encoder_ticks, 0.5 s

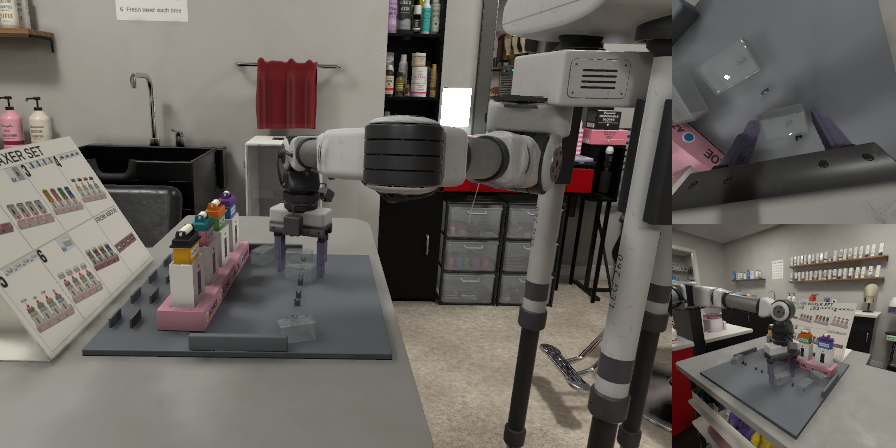R joints -51 97 94 126 87 82 38, 624 -76 32, 0 0 -100, -93 37 0, 73. Torso joints 580. Base. Camera 589 871 379, -3 -96 -26, -100 3 2
1462,3147,3121,3479,3039,2986,2480,73,580,0,0,2048

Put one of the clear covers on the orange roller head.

1462,3149,3118,3479,3036,2988,2481,43,580,0,0,2048
